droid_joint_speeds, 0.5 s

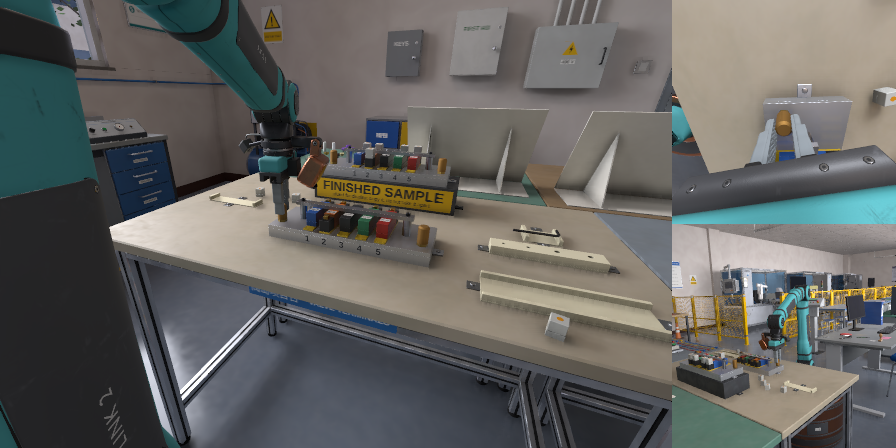R joints -19 -2 112 0 70 97, 590 178 865, 0 0 -100, 98 20 0, 21. Base. Camera 24 -192 1107, 85 35 -39, 38 -92 1

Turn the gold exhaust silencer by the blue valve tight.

[0.00, 0.00, 0.00, -0.01, 0.00, 1.98, 1.00, 0.000, 0.000, 0.000]
